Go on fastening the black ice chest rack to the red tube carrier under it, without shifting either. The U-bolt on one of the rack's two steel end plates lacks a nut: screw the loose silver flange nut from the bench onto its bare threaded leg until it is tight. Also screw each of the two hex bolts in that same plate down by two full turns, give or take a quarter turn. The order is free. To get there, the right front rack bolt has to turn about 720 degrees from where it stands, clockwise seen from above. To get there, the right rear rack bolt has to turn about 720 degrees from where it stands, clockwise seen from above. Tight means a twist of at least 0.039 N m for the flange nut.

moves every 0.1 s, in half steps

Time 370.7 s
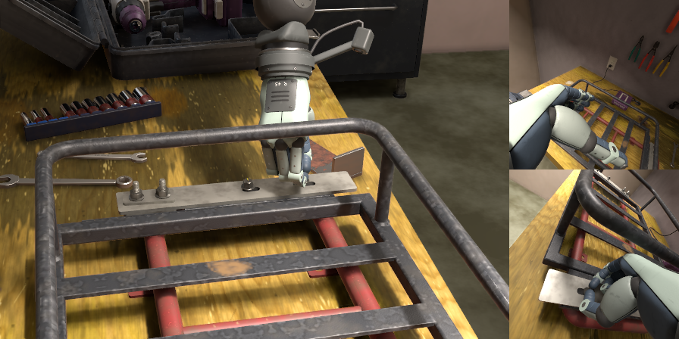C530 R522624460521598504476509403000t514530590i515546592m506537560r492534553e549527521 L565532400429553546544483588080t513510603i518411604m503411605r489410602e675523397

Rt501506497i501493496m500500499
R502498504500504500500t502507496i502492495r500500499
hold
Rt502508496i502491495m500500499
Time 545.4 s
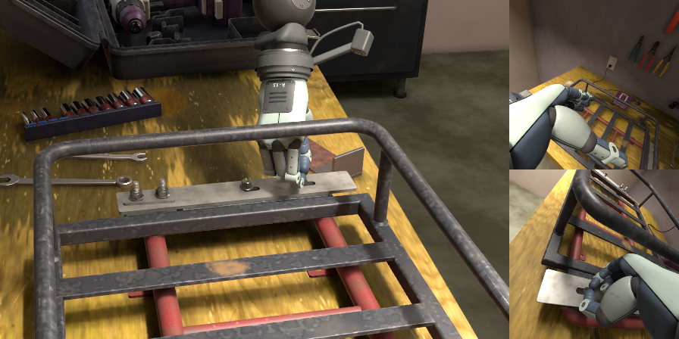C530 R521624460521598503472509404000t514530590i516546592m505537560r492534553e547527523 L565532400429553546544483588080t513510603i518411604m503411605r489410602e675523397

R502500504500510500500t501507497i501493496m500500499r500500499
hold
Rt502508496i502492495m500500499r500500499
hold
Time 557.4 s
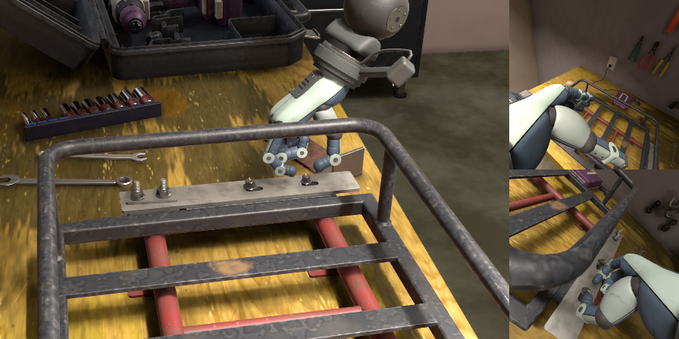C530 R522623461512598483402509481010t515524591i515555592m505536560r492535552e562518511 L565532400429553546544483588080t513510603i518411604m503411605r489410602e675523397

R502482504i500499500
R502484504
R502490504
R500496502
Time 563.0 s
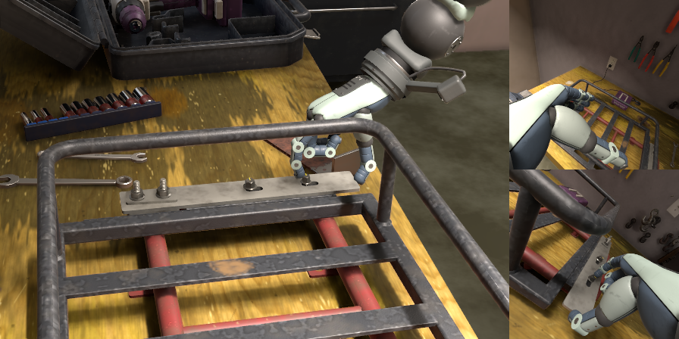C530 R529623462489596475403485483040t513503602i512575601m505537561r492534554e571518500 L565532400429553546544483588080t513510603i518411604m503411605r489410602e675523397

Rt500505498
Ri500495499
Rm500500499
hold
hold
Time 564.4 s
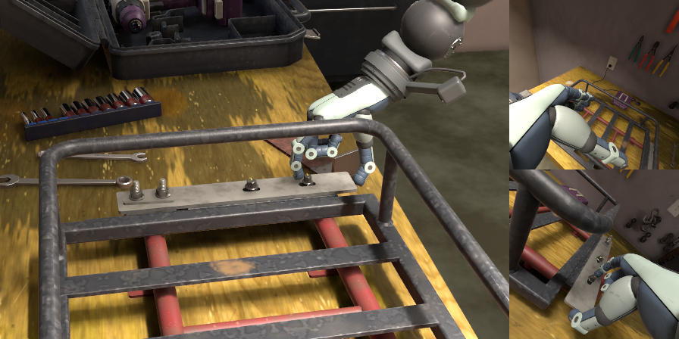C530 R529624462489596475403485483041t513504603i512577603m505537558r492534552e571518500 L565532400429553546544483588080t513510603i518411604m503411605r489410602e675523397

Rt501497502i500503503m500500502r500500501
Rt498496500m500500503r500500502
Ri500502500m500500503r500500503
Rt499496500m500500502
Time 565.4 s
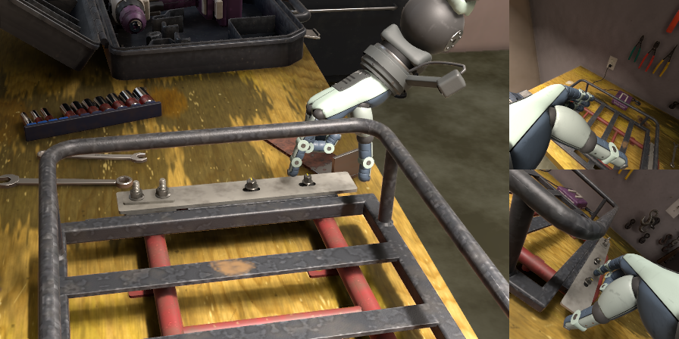C530 R529620463489596475403485483050t513497605i512581606m505537562r492534555e572517501 L565532400429553546544483588080t513510603i518411604m503411605r489410602e675523397

R497434534500490502500
R494424550500480504500
R493422564500472506500
R493430568499468508500
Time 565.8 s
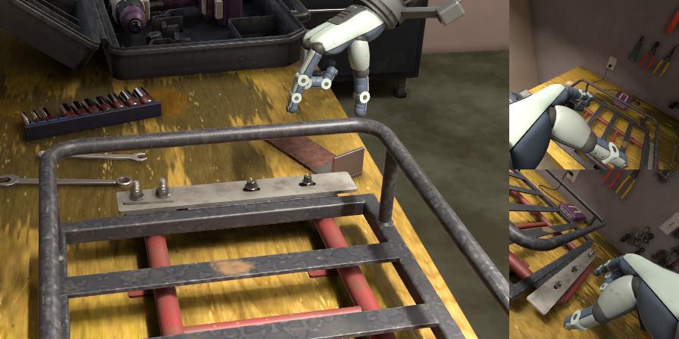C530 R528604474490596474407481468050t513497605i512581606m505537562r492534555e573506525 L565532400429553546545483588080t513510603i518411604m503411605r489410602e675523397

R496452552500474506500
R498470532500482504500
R498478522502486504500e492510574
R499478520502486504500e486520581
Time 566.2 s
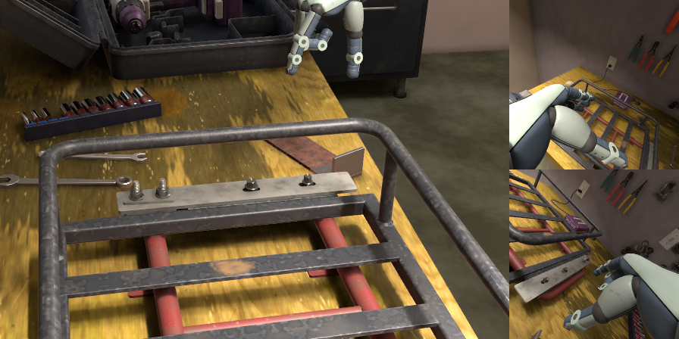C530 R527598481490596472414478455050t513497605i512581606m505537562r492534555e572506548 L565532400429553546544483588080t513510603i518411604m503411605r489410602e675523397

R501478520500486502500e464544602
R500476526500486502500e438582628
R498474532500480504500e436618638
R496476532500478506500e451626615
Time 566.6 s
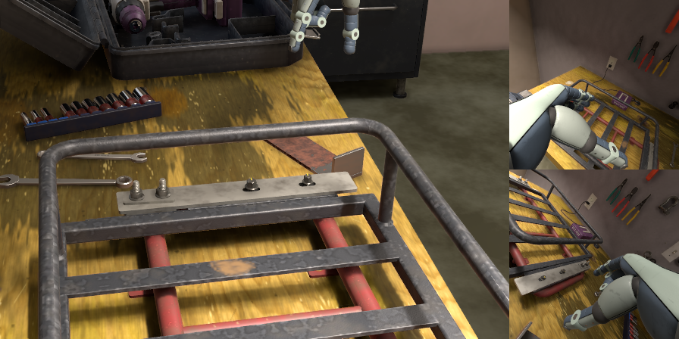C530 R527592486492595471421476443050t513497605i512581606m505537562r492534555e561523575 L565532401429553546544483588080t513510603i518411604m503411605r489410602e675523397

R497484518500486504500e476578558
R502494504
hold
hold
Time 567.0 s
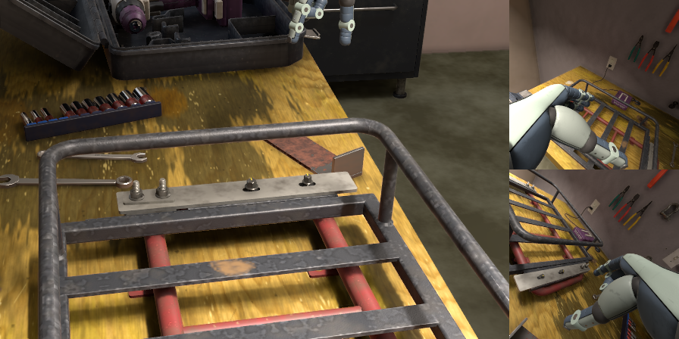C530 R526591487492595471424475440050t513497605i512581606m505537562r492534555e558533582 L565532400429553546544483588080t513510603i518411604m503411605r489410602e675523397

R502498500
hold
hold
hold
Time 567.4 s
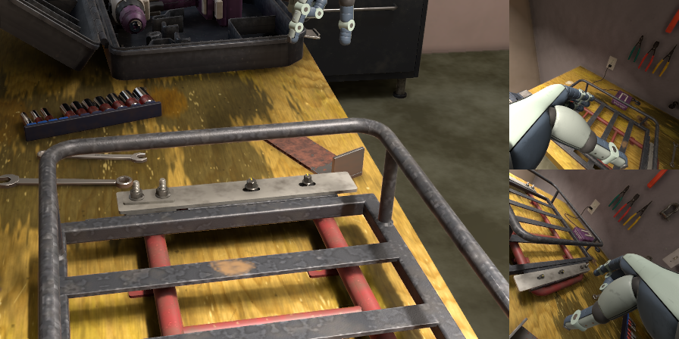C530 R526591487492595471424475440050t513497605i512581606m505537562r492534555e558533582 L565532401429553546544483588080t513510603i518411604m503411605r489410602e675523397

hold
hold
hold
hold
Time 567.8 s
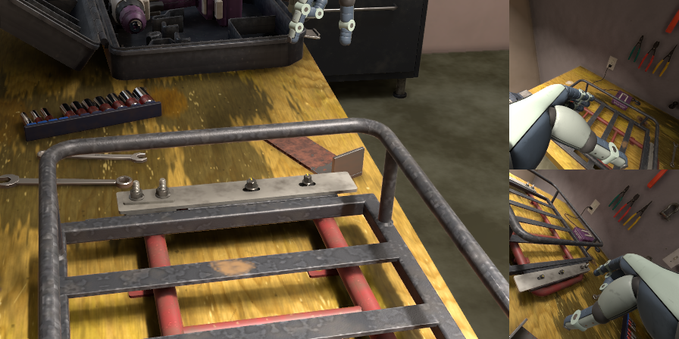C530 R526591487492595471424475440050t513497605i512581606m505537562r492534555e558533582 L565532400429553546544483588080t513510603i518411604m503411605r489410602e675523397

hold
hold
hold
hold
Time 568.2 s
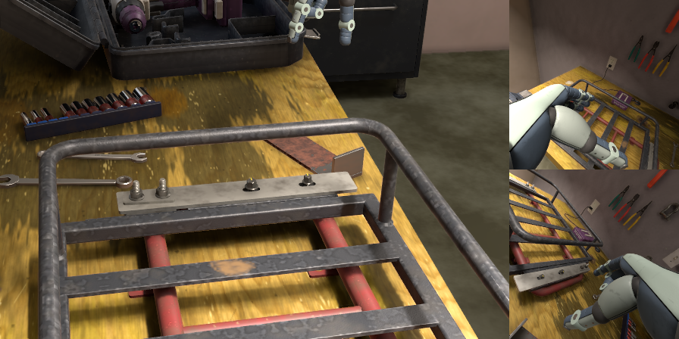C530 R526591487492595471424475440050t513497605i512581606m505537562r492534555e558533582 L565532400429553546544483588080t513510603i518411604m503411605r489410602e675523397

hold
hold
hold
hold
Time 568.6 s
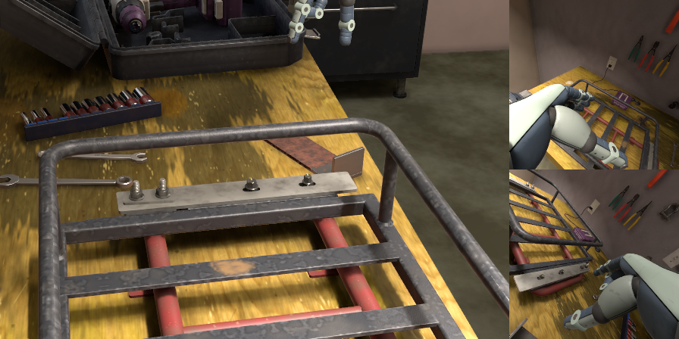C530 R526591487492595471424475440050t513497605i512581606m505537562r492534555e558533582 L565532400429553546544483588080t513510603i518411604m503411605r489410602e675523397

done
